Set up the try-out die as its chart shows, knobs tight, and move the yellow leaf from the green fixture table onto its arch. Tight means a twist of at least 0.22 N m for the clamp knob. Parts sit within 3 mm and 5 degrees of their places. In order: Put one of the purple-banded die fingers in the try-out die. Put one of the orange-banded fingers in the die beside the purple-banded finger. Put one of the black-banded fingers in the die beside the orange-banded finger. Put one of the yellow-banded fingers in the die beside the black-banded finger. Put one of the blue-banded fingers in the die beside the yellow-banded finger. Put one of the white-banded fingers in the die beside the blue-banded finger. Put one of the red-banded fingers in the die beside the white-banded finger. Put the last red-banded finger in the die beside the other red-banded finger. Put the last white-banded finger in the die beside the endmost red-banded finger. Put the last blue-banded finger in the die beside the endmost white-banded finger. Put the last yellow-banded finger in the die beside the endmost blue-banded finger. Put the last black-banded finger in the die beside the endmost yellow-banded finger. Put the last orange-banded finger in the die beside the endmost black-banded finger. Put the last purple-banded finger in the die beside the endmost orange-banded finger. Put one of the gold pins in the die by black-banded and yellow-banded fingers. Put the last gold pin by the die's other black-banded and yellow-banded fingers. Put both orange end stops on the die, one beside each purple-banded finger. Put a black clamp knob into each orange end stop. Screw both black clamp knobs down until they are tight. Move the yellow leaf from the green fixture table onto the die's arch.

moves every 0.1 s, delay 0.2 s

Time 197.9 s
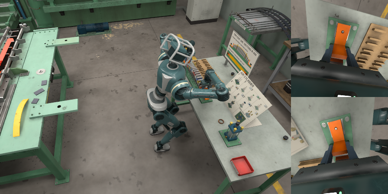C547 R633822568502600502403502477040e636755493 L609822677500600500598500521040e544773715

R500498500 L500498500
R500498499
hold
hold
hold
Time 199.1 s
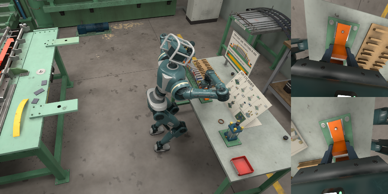C547 R633823569501600501402501478040e636756493 L609823677500600500598500521040e545773715

R500503500 L500504500
R500502500 L500503500
R500498500 L500497500
hold
hold
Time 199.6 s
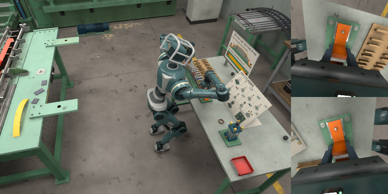C547 R633825569501600501402501478040e637757494 L609825677501600501598499521040e544773715

hold
hold
hold
R500500499500500500512 L499500500500500500512
hold
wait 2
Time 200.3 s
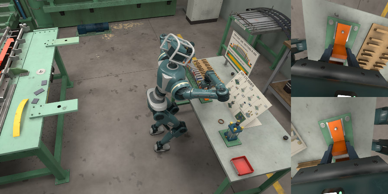C547 R633825569501600502402501478046e637757494 L609825677501600500598499521049e544774715

L500499500
R499495500 L500493500
R499490500 L500486500
R500485500 L501475500
R501482500500500500496 L502467500501502499496
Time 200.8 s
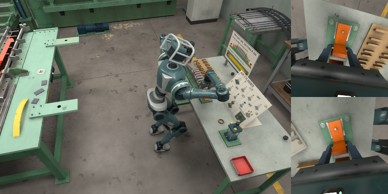C547 R633824568501600502402501478052e636757493 L609823677501600501598499521052e544773715

R501480500 L508470499504506497500
R501479499500501500500 L515478497506510496500
R503481495500502500500 L524488495507513495500
R506485491500502500500 L531495493508514493500
R510488485500503500500 L534501492508515493500
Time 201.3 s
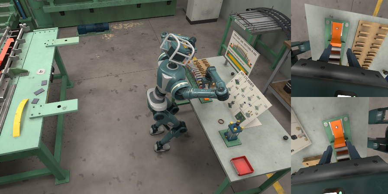C547 R633813568501600502402501479048e634753492 L614809676506600507599493510048e548767714

R513489478500504500500 L534504491508515493500
R515490474500505500500e486503477 L534506491508515493500
R517491472500505500500 L534506492508515492500
R518492470499505501500 L534507492508515492500
R519493469499506501500 L534508491508515492500
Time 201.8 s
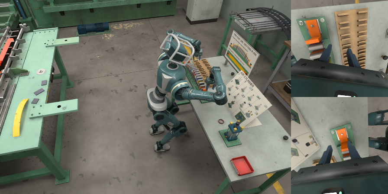C547 R639807557501600502401501486048e629754483 L632810671522596518596482480048e561759710

R519494468499506500500 L534507491508515493500
R520494468500505500500 L533507492508515493500
R520494469500505500500 L533507491508515492500
R519495469499506500500 L533507491508515492500
R519494469499506500500e488504489 L534507491509515493500
